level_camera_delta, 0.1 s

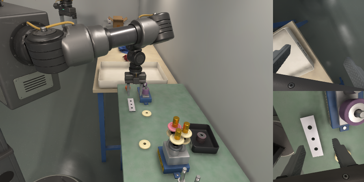R 19 542 881, 1 100 -6, 99 0 12, 56. L -412 281 1218, 0 100 0, -81 0 58, 110. Base. Camera 619, 3 51 86, 100 -6 0

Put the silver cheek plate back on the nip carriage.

R486537489506500501500 L500500501 B500500500
